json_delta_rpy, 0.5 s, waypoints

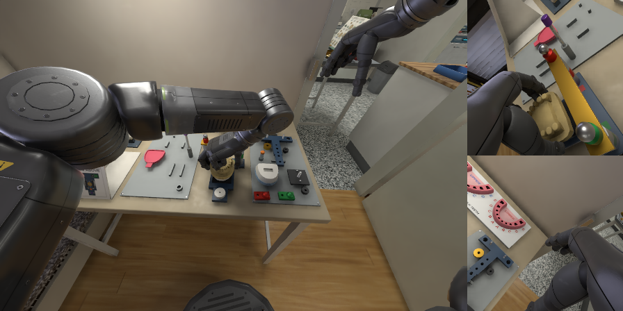R 507 -358 1107, 0 0 -100, 100 0 0, 96, tips 15 -12 123, 21 106 124, 4 106 125, -13 107 122, -28 104 102. L 473 -60 886, 0 0 -100, -23 -97 0, 69, tips 15 -5 124, 23 -89 125, 6 -89 125, -10 -42 56, -22 -42 51. Base. Camera 172 -21 1247, 67 -16 -72, -20 -98 4

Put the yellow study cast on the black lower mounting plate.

{"right": {"position": {"x": 0.1, "y": 0.1, "z": -0.1}}, "left": {"position": {"x": -0.5, "y": 0.9, "z": -12.4}, "rotation": {"roll": 0.7, "pitch": 0.9, "yaw": -0.4}, "grip": 0.57, "thumb": {"thumb_x": 1.1, "thumb_y": -22.5, "thumb_z": -1.0}, "index": {"index_x": -0.7, "index_y": 11.4, "index_z": 0.0}, "middle": {"middle_x": -0.1, "middle_y": 10.1, "middle_z": -1.1}, "ring": {"ring_x": -0.2, "ring_y": -0.2, "ring_z": -0.1}, "little": {"little_x": 0.7, "little_y": 0.8, "little_z": 0.4}}}
